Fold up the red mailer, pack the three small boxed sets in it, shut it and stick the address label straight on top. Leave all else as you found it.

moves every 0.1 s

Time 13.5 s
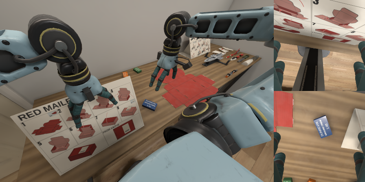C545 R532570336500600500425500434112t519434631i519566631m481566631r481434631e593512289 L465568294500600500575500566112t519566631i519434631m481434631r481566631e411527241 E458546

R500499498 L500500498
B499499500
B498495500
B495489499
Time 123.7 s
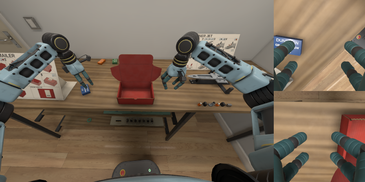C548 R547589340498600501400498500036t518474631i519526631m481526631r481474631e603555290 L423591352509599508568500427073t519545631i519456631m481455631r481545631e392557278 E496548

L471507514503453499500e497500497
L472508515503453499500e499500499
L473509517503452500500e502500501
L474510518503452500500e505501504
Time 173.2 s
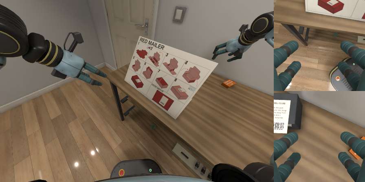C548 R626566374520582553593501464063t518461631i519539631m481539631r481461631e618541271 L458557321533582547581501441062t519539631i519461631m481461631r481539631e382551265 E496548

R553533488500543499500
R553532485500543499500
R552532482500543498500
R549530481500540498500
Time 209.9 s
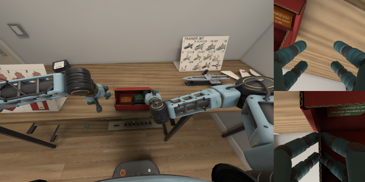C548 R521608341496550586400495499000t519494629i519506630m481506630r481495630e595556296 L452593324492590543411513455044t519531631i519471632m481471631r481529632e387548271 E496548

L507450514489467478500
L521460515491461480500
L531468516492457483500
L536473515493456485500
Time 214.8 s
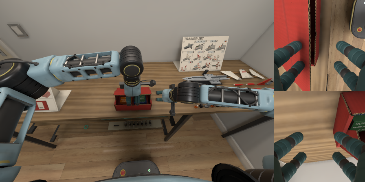C548 R540606333486582556401486496056t519463632i519535632m481535631r481465632e616553276 L496590318499598519505519402050t519533631i519466631m481468632r481532632e421542295 E496548

R525496530506470519500 L500522485502500500500
R524496531506470519500 L500522485502500500500m500500499
R521496531506471519500i500506500 L500522486502500500500
R516497531507471519500 L500521486502500500500
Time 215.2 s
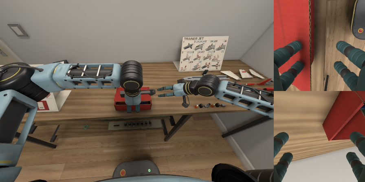C548 R546605341455574549411470465091t519446631i519553631m481553631r481447631e624554260 L496597314499598521505521402050t519533631i519466631m481467631r481532632e421545295 E496548

R504498530508472520500 L500521489503500500500m500501500
R492501528508472520500 L499520491i500501500
R483504527507472520500 L499521493502500500500
R478505526507472520500 L499520494502500500500
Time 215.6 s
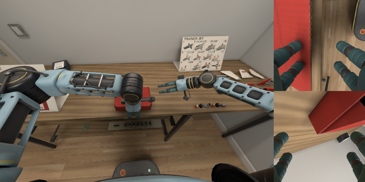C548 R545605350426558534436456437092t519446631i519554631m481554631r481446631e621557266 L496604311498597524505524403050t519533631i519466631m481466631r481532632e420547295 E496548

R476505525507472520500 L499520494503500500500
R475504524507472520500e459539548 L500520493503500500500
R475504524507472520500e445544552 L500520493503500500500
R477506522506474519500e434541551 L500519494m500502500
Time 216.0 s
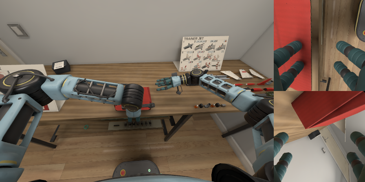C548 R536607360406535505477450416092t519446631i519554631m481554631r481446631e609569282 L496611309498596528505528404050t519533631i519466631m481466631r481532632e421550296 E496548

R483505515504482514500e445528537 L499514495i500502500
L499507497501500499500
R495500500501497502500
hold
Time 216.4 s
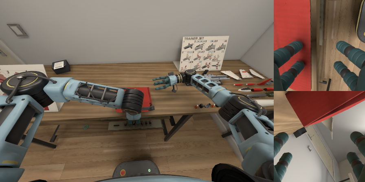C548 R532608362403525494492451413092t519446631i519554631m481554631r481446631e595576291 L496614308498596529506529405049t519533631i519467631m481467631r481532632e422552295 E496548

L499499498500500500500i500501500
L499500499i500499500
R494503499500501500500
R485509497500502500500e497509496
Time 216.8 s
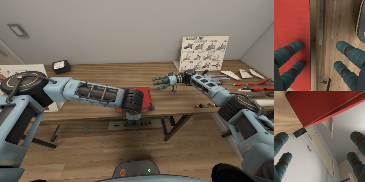C548 R532608362403525495492451413092t519446631i519554631m481554631r481446631e595576291 L496614308498596529505529405049t519533631i519467631m481468631r481532632e421552295 E496548

R476513495500503500500e495515496
R470512495e491517497
R467511496e487517499
R466509497e484516501 Lm500501500
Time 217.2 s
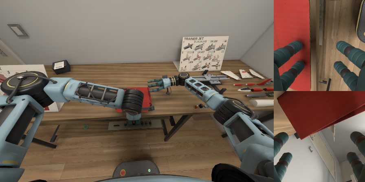C548 R522613361403525497490451413092t519446631i519554631m481554631r481446631e593581290 L496614308498596529505529405050t519533631i519467631m481468631r481532632e421552296 E496548

R465509498e481516502 Lm500500501
R465508498e480515502 Lm500500501
R470507496500499500500e482512502 Lm500499500
R479505492500497500500
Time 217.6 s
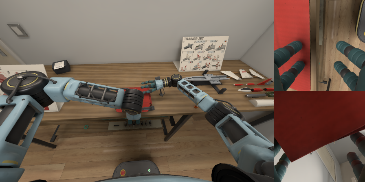C548 R512616361403525496490451413092t519446631i519554631m481554631r481446631e587586291 L496614308498596529505529405050t519533631i519467631m481467632r481532632e422552296 E496548

R488502490500496500500 L499501500
R494501489501495500500 L499503500
R498500491501496499500 L498506499501501500500
R499500494500497499500 L496511499503502500500
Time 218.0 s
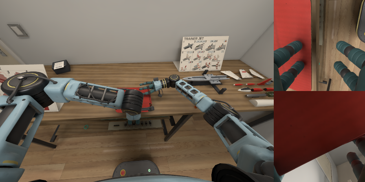C548 R509616357404526491495452413092t519446631i519554631m481554631r481446631e586587291 L496615308498595530505530405050t519533631i519467631m481467631r481532632e421552296 E496548

L496514499504503500500
L496516499505502500500e499503500
L497517500505501500500
L498517502506500500500
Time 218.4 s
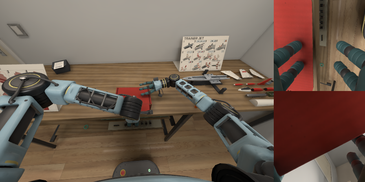C548 R509616357404526490495451413092t519446631i519554631m481554631r481446631e586586291 L495620309499593536503536407050t519533631i519466631m481466631r481532632e421553296 E496548

L498518504506500500500i500501500
L498519506507500500500
L498517506506500500500m500501500
hold
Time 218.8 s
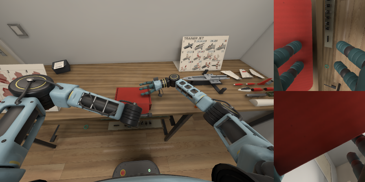C548 R509616357404526490496451413092t519446631i519554631m481554631r481446631e586586291 L495624311499590543502543410050t519533631i519466631m481467631r481532632e422555296 E496548

hold
L499504501i500501501
hold
hold
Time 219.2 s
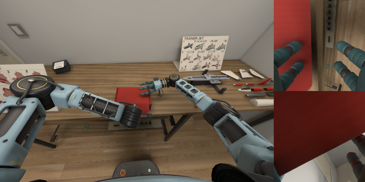C548 R509616357404526490496451413092t519446631i519554631m481554631r481446631e586586292 L495625311500589545503545411050t519533631i519466631m481467631r481532632e422556296 E496548

Li500502502
L499503499m500500501
L499501492497499501500
L500499483496499501500i500502501
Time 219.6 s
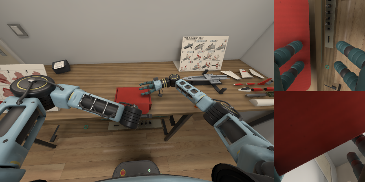C548 R509616357404526490496451413092t519446631i519554631m481554631r481446631e586586291 L495625310499590544503544410049t519533631i519467632m481467631r481532632e422556296 E496548

L503497477495500501500
L508495475495500500500
L516494479495500500500i500501500
L523493484496500500500e523500505
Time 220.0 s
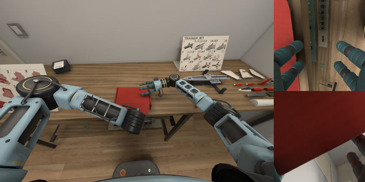C548 R509616357404526490495451413092t519446631i519554631m481554631r481446631e586586291 L499623302499592539503539408049t519533631i519468632m481467632r481532632e425556296 E496548

L532494492497500500500i500500499e533500505
L535495499i500499499e533499505
R499499500497501500500 L527496508
R498498501494502500500 L514497514
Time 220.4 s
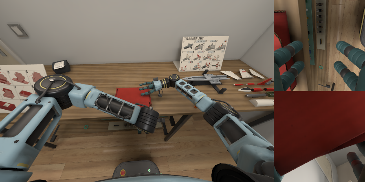C548 R509616357404526490495449414093t519446631i519554631m481554631r481446631e585586291 L508622302498593537503537407049t519533631i519467631m481467632r481532632e435557298 E496548

R498496504489503499500 L503495519
R496495505485504498500 L499495521
R496495505484504498500 L498493522m500498499
R497495504484505498500t501503501 L498493523501500500500i500496501m500496500
